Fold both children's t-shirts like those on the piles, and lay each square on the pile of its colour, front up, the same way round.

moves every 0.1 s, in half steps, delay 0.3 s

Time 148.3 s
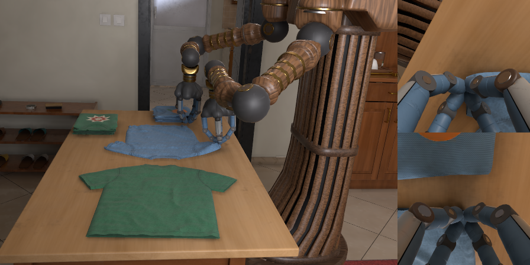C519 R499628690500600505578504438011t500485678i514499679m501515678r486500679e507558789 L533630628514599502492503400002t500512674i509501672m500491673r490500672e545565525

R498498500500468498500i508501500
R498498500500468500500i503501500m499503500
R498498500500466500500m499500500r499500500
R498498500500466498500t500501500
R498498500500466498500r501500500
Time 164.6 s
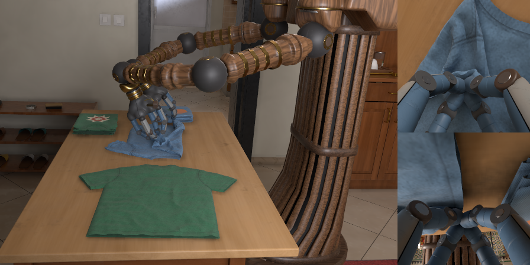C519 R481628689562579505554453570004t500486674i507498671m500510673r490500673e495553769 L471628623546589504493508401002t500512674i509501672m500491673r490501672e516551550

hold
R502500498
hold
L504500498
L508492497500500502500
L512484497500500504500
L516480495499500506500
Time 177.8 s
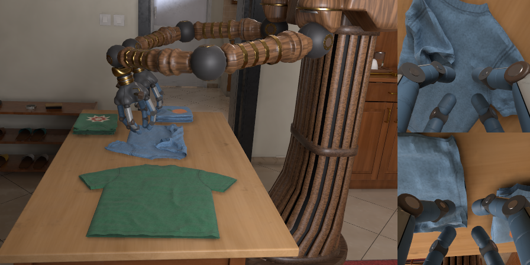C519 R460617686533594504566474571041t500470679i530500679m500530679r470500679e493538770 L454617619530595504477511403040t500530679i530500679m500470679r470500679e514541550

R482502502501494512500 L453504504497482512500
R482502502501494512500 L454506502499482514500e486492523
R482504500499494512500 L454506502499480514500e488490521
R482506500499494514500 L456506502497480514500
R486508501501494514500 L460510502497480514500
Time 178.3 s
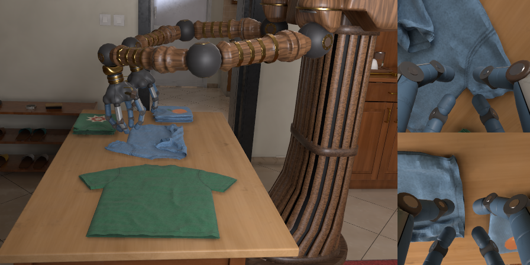C519 R454618687525597505565480574043t500469679i531500679m500531679r469500679e493537770 L441617620522597505491507401043t500531679i531500679m500469679r468500679e511541555

R488510501499494514500 L466510501497478514500
R490512501499494514500 L470512501497478514500
R492514501501494514500e503494508 L476512502497480514500
R492514499501494514500e503492508 L480514500497480514500
R494514497499494512500 L486516499497482514500
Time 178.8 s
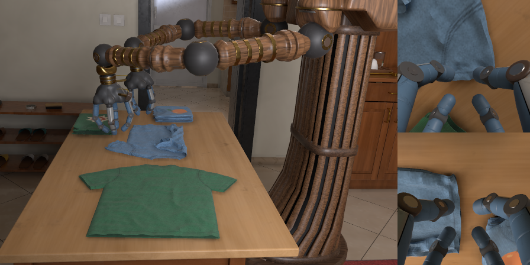C519 R448619687513599505562488578043t500469679i531500679m500531679r469500679e493536772 L428620621509599505511504401043t500531679i531500679m500469679r468500679e509540559

R498514500499496510500 L490516499499484512500
R500514500499498506500 L492514499499490508500
R500514500 L496514500
R498514500500500502500 L498514500
R500510498 L500512498
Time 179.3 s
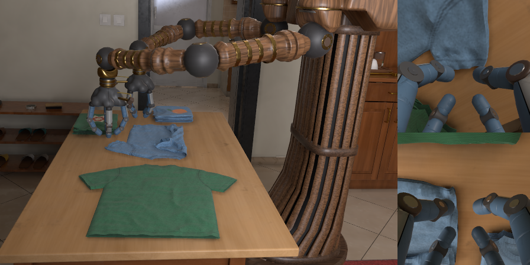C519 R445623688501600505559496581043t500469679i531500679m500531679r469500679e494536774 L422623621497600503528503404043t500531679i531500679m500469679r468500679e510542559

R502504498
hold
hold
hold
hold
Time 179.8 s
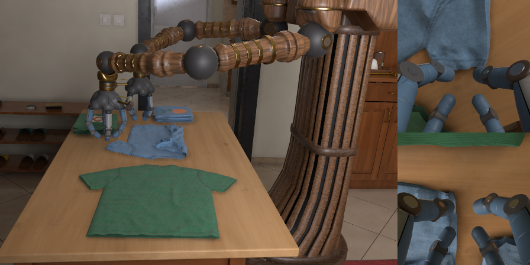C519 R445626688499600505558497581043t500469679i531500679m500531679r469500679e494538774 L421626621496600502529503404043t500531679i532500679m500469679r468500679e509543559

L502500500
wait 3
R502506498m500501500r499500500 L504504496t500501500m500499500
R502512498 L505510494
R502516498 L505516494e495496508
R502518498 L505518494e495502510
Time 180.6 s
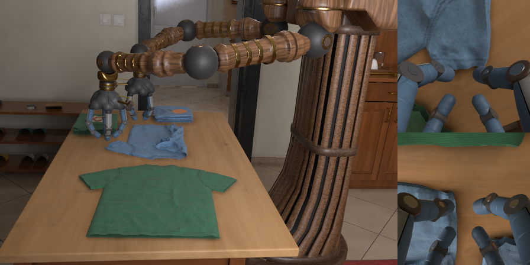C519 R445626688499600504558497581043t500469679i531500679m500531679r469500679e494538774 L421626622496600502529503404043t500531679i532500679m500469679r468500679e509543559

R502520498 L505518494e497506508
R502518498 L505518494
R502516498 L505516494
R500512498 L505512494
R502508498 L504508496
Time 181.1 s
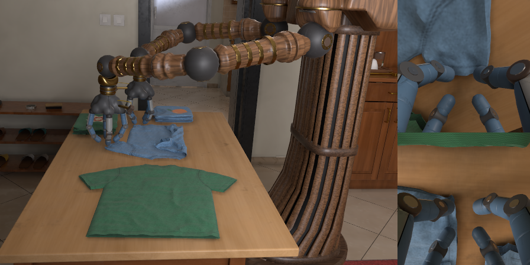C519 R445631688499600505558497581044t500469679i531500679m500532679r468500679e495540774 L422631620496600502529503404044t500532679i532500679m500468679r468500679e510544559

hold
hold
hold
hold
R500504498 L502504498
R502506500
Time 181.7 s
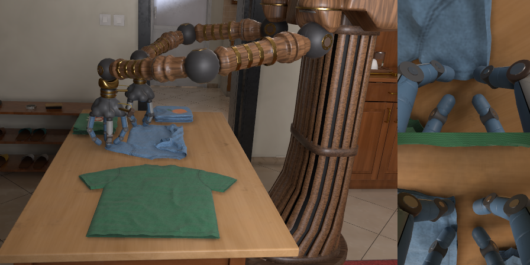C519 R445633688499600505558497581044t500469679i531500679m500532679r468500679e495542773 L422633620496600502529503404044t500532679i532500679m500468679r468500679e510546559

R502506500 L502504498
R502506498
R502508498 L502504498
Rt500499501
R502508500 L500504498
R502508498t500499500i498500499m500498499r500499500 L502504498i499500500m500502499r502500499
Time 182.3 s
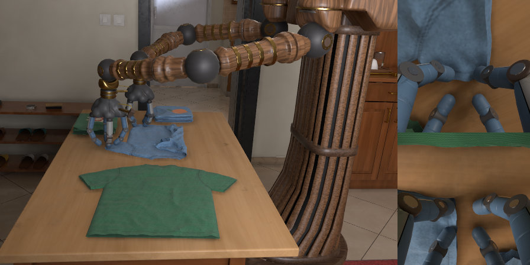C519 R445634688499600504558497581043t500469678i531500679m500532679r469500678e495543773 L422633620496600502529503404044t500532679i531500679m500468679r468500679e510546559

Rt500505498i490500496m500490496r508499497 Lt500494498i491500496m500510496r510500496
R502506496t500512494i480500490m500480490r519499491 L504506496t500487494i480500490m500520490r520500490
R501506494t500519490i472500484m500472484r528500485 Lt500480490i472500484m500529484r529500484
R501504494t500517491i476500486m500476486r524500486 L504502496t500483491i476500486m500524486r524500486
R503502494t500510495i486500492m500486492r514500492 L506502497i486500492m500514492r514500492
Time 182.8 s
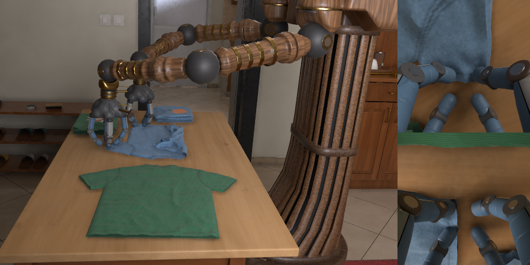C519 R445634687499600504558497581035t500472677i526500677m500526677r473500677e495543773 L422634620496600502529503404035t500529677i526500677m500473677r474500677e510546559

R503504494i490502495m500489494 L506504497t500493497i489499495m500512494r511499494
R502506496t500508497m500488494r512500494 L504504496
R500506496t500508496i490503495r513500493 L504506496t500493497i488499494m500513493r512498494
R501508494t500509496m500487493 L504508498t500492496i487499492m500514492r513498493
Rt500509495i489502493m500486491r514499491 L504508498t500491495r513498492
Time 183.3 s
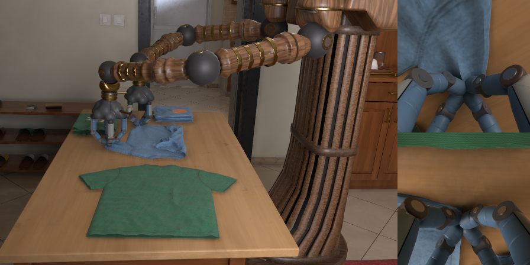C519 R444635686499600505559497581006t500485671i507497668m500510669r489500669e494544772 L423635619496600502529503404005t500515671i510501669m500490669r491502669e511547558

R503508494i488502493m500485491 L506508497i486499491m500515490r514498491
R501508494t500509495r515499491
R501506492 L504508496t500492496i485499491
Ri488502492m500484490 L506508497m500516490r514499491
R503508494t500510495i487502492r516499491 Lt500492496
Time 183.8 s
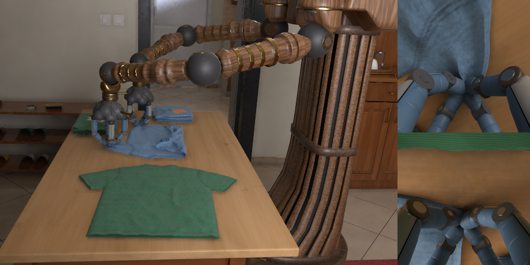C519 R444636686499600504559497581005t500486672i507498669m500511671r489501670e494544771 L424636619495600502529503404003t500513671i509501670m500490671r492501670e511548557

R503508494 L506508497t500491495i485499490r515499490
R503508494m500483489r516499490 L506510497m500517489
R503508494t500511494i486501491m500482489r517498489 L506510497i484499490
R501508494 L508508497
R501508494
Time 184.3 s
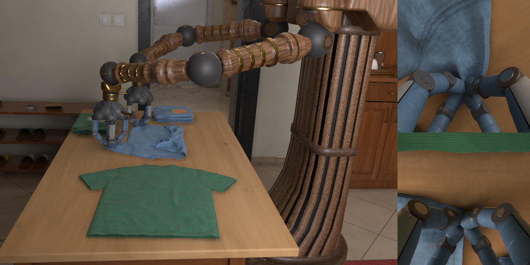C519 R444635685499600504559497581005t500487673i507499670m500511671r489502671e494544770 L425635618495600502529503404003t500512672i509501671m500489671r492501670e512548557

Ri485501490m500481488r518498489 Lt500491495m500518489r516499490
Rt500511493
hold
Lt500490495i483499489m500519488r517499489
Rt500512493
Lt500490494
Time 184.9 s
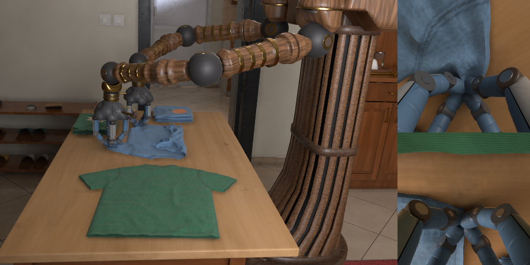C519 R444635684499600504559497581005t500487673i507499671m500511672r489502672e493544769 L425635618495600502529503404002t500512673i509500672m500489672r492500671e512548556

Lt500490494i482500488m500520487r518500488
Rr519498488
R502506498 L504508498
R504504498500500502500 L504504498500498502500t500489494
R504502498500500504500i484501489m500480487 L504498498t500489493
R504498498500500504500 L504492496500500502500i482499487
R504494498500500504500t500513492 L504488496500500504500t500488492i481499487m500520486r519499487
R504492500499500506500 L506484499500500504500
R504490500499500506500r520499487 L506482501500500504500
R506490501499500506500 L508482501500500504500
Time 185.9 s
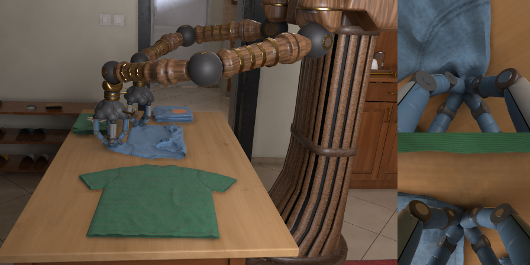C519 R444635684497600504559499581005t500486674i507498671m500510672r489501673e494544771 L425634618494600502530503405003t500512674i509501672m500490673r492501672e513547555

R506490501499500508500 L510482499500500504500
R506492501499500508500m500480487 L510482499502500504500
R506490501499500508500t500514491 L512482499501500506500
R506490499499500508500r520499486 L514482499499500506500e503480490
R508490499499500508500i483502488 L516480497500500504500
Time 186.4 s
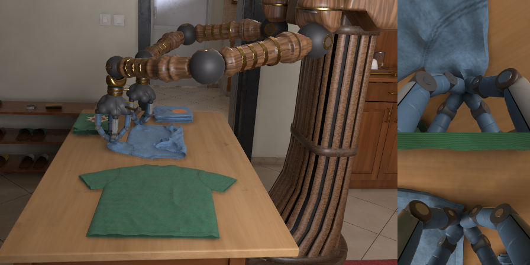C519 R444632684491600503559503581005t500486675i507498671m500510673r489501673e495542774 L427629618490600501530504405003t500512674i508501672m500490673r492501672e514545551

R510492501499500508500 L516478497500500504500
R510492501499500508500 L520480500499500506500
R508494501499500506500 L518486500t500504505i506499506m500494506r493499507
L508494497
R502500498 L502500498500500500500t500502504i504499505m500496505r495499505
